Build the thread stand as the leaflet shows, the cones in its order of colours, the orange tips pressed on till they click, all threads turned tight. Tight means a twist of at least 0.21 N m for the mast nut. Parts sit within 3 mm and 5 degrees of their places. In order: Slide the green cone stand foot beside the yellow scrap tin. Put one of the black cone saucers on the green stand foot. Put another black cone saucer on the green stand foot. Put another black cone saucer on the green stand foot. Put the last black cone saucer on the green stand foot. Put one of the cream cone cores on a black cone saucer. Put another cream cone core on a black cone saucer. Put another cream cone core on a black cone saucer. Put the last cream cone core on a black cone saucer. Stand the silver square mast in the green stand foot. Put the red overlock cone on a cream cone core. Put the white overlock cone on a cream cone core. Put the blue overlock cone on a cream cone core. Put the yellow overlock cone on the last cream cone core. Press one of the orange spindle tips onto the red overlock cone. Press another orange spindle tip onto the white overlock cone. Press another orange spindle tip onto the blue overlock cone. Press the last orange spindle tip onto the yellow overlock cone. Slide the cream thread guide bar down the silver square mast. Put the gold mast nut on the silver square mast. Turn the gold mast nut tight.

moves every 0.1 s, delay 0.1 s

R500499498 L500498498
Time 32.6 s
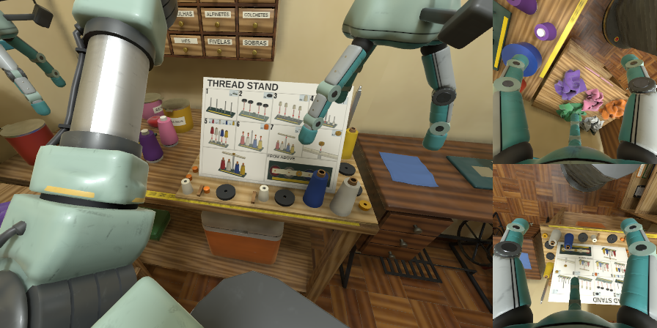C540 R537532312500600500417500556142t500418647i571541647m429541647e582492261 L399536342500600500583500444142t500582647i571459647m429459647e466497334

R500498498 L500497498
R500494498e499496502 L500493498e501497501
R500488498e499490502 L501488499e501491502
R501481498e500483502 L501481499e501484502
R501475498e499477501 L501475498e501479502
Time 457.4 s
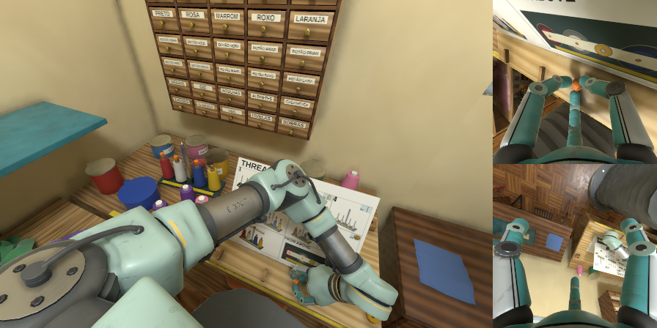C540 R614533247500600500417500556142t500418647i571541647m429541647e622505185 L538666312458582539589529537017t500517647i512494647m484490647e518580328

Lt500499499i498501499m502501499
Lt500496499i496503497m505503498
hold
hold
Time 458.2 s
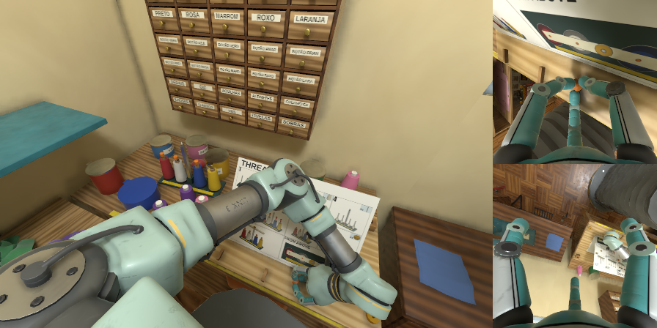C540 R614533247500600500417500556142t500418647i571541647m429541647e622505185 L538665312459583538589528536012t500516646i508496645m485491646e517580329

L496491502492500491500i500499501m503503499
L496490503490500489500
L495489503489500488500
L494489504488500487500i498501499
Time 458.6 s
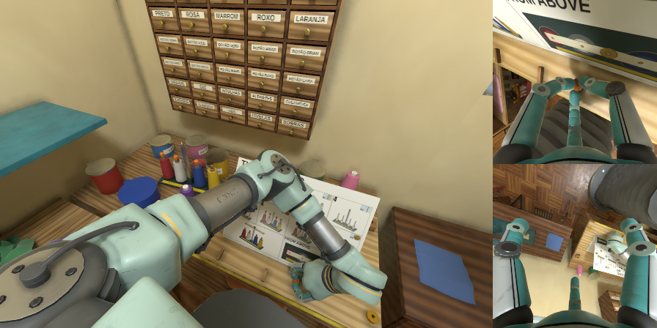C540 R614533247500600500417500556142t500418647i571541647m429541647e622505185 L538663312467589531591522534012t500515646i508496646m485491646e510578335

L494489504487500486500
L494490504487500485500
L493491505487500486500
L493492505488500487500
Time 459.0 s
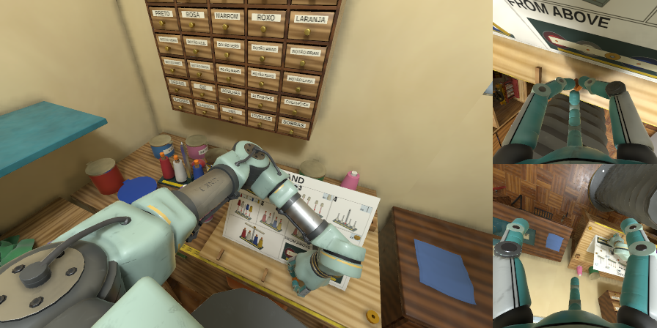C540 R614533247500600500417500556142t500418647i571541647m429541647e622505184 L537661313481597517594513531011t500515646i507496645m485491647e497578343

L494493504489500488500
L495494503491500490500
L496496502493500492500
L496496502495500494500
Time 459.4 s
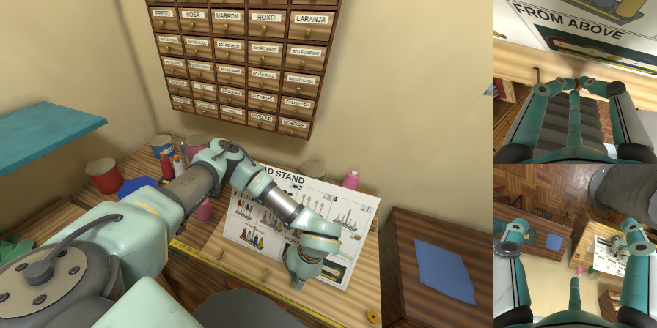C540 R614533247500600500417500556142t500418647i571541647m429541647e622505184 L536659314495600505595503530011t500515646i507496645m485491647e483580348

L497498501497500496500i500500499m503504498
hold
L498499500499500499500
hold
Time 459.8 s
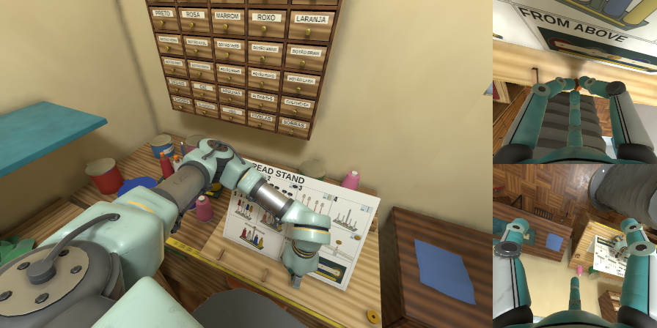C540 R614533247500600500417500556142t500418647i571541647m429541647e622505184 L536658315500600501595500530011t500515646i507496645m485491646e478581349

hold
hold
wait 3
L499500499499497498500
L499501498498494495500
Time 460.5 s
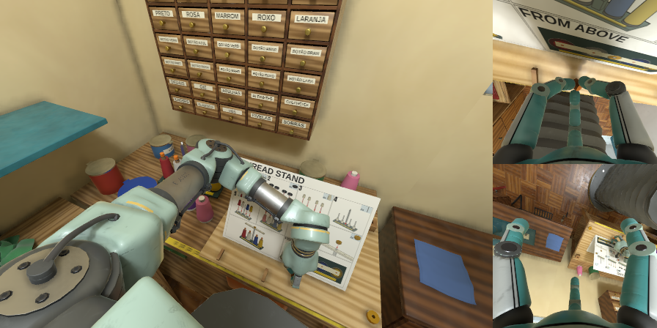C540 R614533247500600500417500556142t500418647i571541647m429541647e622505184 L535658315500600500595500530012t500515646i507496645m485491646e477581350

L498502498496490492500
L497503498495488489500
L497504497494486488500
L497504497493486487500
